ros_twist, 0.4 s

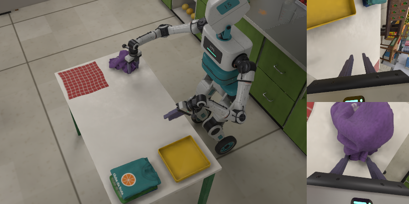R 556 -388 815, 2 -8 -100, -95 -31 0, 70. L 592 211 922, 64 -37 -67, 69 -11 72, 36. Base. Camera 1237 1258 2557, -29 -57 -77, -88 47 -1

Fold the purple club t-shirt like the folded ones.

right_twist: {linear: {x: -0.001, y: -0.001, z: -0.003}, angular: {x: -0.01, y: 0.01, z: 0.00}}
right_gripper: {position: 0.063}
left_twist: {linear: {x: 0.000, y: 0.000, z: 0.000}, angular: {x: 0.00, y: 0.00, z: 0.00}}
left_gripper: {position: 0.036}
cmd_vel: {linear: {x: 0.000, y: 0.000}, angular: {z: 0.000}}
